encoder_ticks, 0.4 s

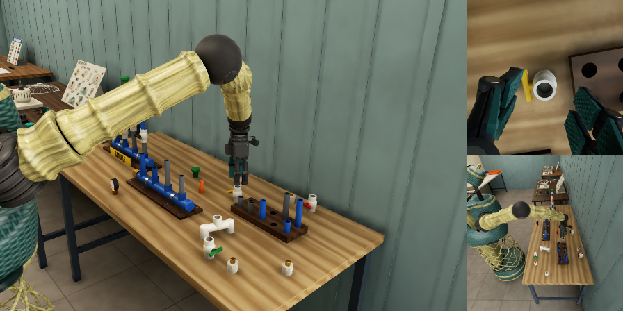R joints 122 30 32 89 -55 -55 71, 836 -262 101, 1 0 -100, -60 -80 0, 60. Torso joints 537. Base. Camera -257 -1084 720, 74 57 -36, 62 -78 3
3441,2385,2415,3060,1421,1417,2852,60,537,0,0,2048

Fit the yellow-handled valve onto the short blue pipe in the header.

3424,2379,2407,3057,1417,1438,2853,44,537,0,0,2048
